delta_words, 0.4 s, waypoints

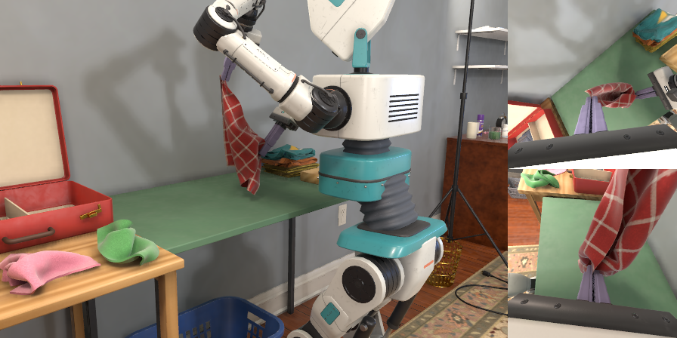R 28 254 1509, -58 79 -19, -43 -10 90, 2. L -91 -1 1461, -33 87 36, 94 25 25, 2. Base. Camera 421, 0 20 98, 100 0 0

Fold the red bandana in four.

R right 25 up 24 away 21 tipaway 3 ccw 2 tipright 1 close 2 L left 3 down 3 near 2 tipnear 2 cw 5 tipleft 1 close 2
